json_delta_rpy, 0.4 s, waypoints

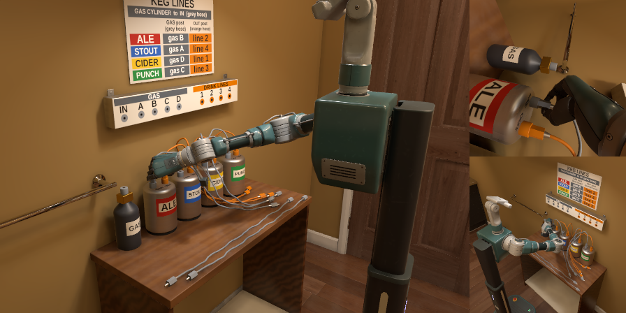R 719 5 219, 80 -24 -56, 32 94 6, 4, tips 13 35 123, 16 61 124, 7 46 62, -10 43 56, -22 42 51. Base. Camera -151 961 727, 46 -83 -32, -87 -49 1

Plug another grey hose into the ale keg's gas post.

{"arm": {"position": {"x": 0.8, "y": -1.9, "z": -6.6}, "rotation": {"roll": 0.1, "pitch": 0.3, "yaw": -0.3}, "grip": 0.05, "thumb": {"thumb_x": -0.1, "thumb_y": -1.2, "thumb_z": 0.1}, "index": {"index_x": 0.0, "index_y": 1.0, "index_z": 0.0}, "middle": {"middle_x": -0.1, "middle_y": 0.0, "middle_z": -0.5}, "ring": {"ring_x": -0.5, "ring_y": 0.6, "ring_z": -0.7}, "little": {"little_x": 0.5, "little_y": 0.0, "little_z": 0.2}}, "base": {"forward": -0.6, "left": 0.6, "turn_left": -0.1}}
